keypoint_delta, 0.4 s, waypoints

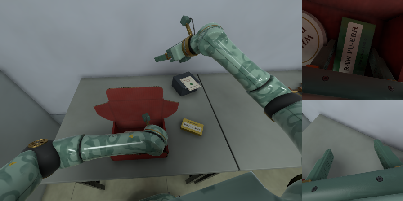R 58 307 506, -59 58 56, 69 0 72, 80. L 1 564 231, -2 92 39, 100 0 5, 65. Base. Head -15 51. Camera 1332, 0 77 63, 100 0 0

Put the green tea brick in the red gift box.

R500500500 L500480500505499501496499500 B500500500 E500500
